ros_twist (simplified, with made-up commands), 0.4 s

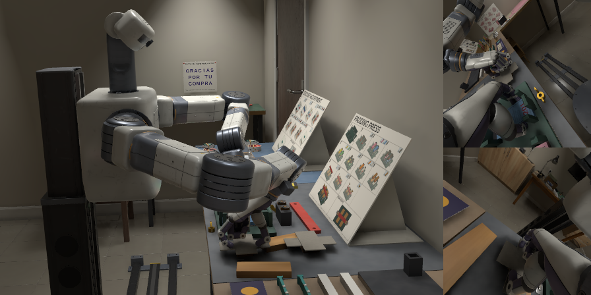R 336 -235 822, 0 0 -100, -100 0 0, 33, tips 15 13 109, 15 80 110, 6 43 74, -10 41 66, -21 39 59. L 327 -47 831, 4 -1 -100, -1 100 -1, 45, tips 15 -16 124, 24 -76 125, 6 -76 125, -10 -43 56, -22 -42 51. Base. Camera 212 -1449 1328, 6 98 -21, 100 -7 -3

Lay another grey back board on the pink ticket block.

right_twist: {linear: {x: -0.001, y: 0.000, z: -0.009}, angular: {x: 0.00, y: 0.00, z: 0.00}}
right_gripper: {position: 0.026}
right_thumb: {thumb_x: 0.002, thumb_y: 0.014, thumb_z: -0.009}
right_index: {index_x: 0.002, index_y: -0.013, index_z: -0.008}
right_middle: {middle_x: 0.000, middle_y: 0.000, middle_z: 0.000}
right_ring: {ring_x: 0.000, ring_y: 0.000, ring_z: 0.000}
right_little: {little_x: 0.000, little_y: 0.000, little_z: 0.000}
left_twist: {linear: {x: -0.001, y: 0.001, z: -0.001}, angular: {x: 0.00, y: 0.00, z: 0.00}}
left_gripper: {position: 0.031}
left_thumb: {thumb_x: 0.000, thumb_y: 0.038, thumb_z: 0.006}
left_index: {index_x: 0.002, index_y: -0.017, index_z: 0.003}
left_middle: {middle_x: 0.001, middle_y: -0.015, middle_z: 0.005}
left_ring: {ring_x: 0.000, ring_y: 0.000, ring_z: 0.000}
left_little: {little_x: 0.000, little_y: 0.000, little_z: 0.000}
cmd_vel: {linear: {x: 0.000, y: 0.000}, angular: {z: 0.000}}
